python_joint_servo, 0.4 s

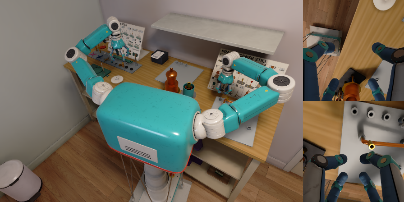R joints 90 68 -79 104 -78 87 4, 456 -276 1029, -1 0 -100, -65 -76 1, 32, tips 0 -23 123, 23 0 123, 0 23 123, -23 0 123. L joints 80 84 -44 104 -70 115 100, 394 382 1177, 0 0 -100, 57 82 0, 80, tips 0 47 123, 47 0 123, 0 -46 123, -47 0 123. Torso joints 453. Base. Camera -469 -287 1798, 63 35 -70, 41 -91 -8
right.servo_j([1.575, 1.194, -1.384, 1.813, -1.353, 1.511, 0.072])
right.gripper.move(0.032)
right.move_thumb(0.000, -0.023, 0.123)
right.move_index(0.023, 0.000, 0.123)
right.move_middle(0.000, 0.023, 0.123)
right.move_ring(-0.023, 0.000, 0.123)
left.servo_j([1.399, 1.458, -0.764, 1.810, -1.230, 2.005, 1.747])
left.gripper.move(0.080)
left.move_thumb(0.000, 0.047, 0.123)
left.move_index(0.047, 0.000, 0.123)
left.move_middle(0.000, -0.046, 0.123)
left.move_ring(-0.047, 0.000, 0.123)
torso.move(0.453)
base.move(0.000, 0.000, 0.000)

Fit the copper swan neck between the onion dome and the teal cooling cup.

right.servo_j([1.493, 1.225, -1.415, 1.750, -1.407, 1.445, 0.101])
right.gripper.move(0.033)
left.servo_j([1.399, 1.459, -0.763, 1.810, -1.230, 2.005, 1.746])
left.move_middle(0.000, -0.047, 0.123)
left.move_ring(-0.046, 0.000, 0.123)
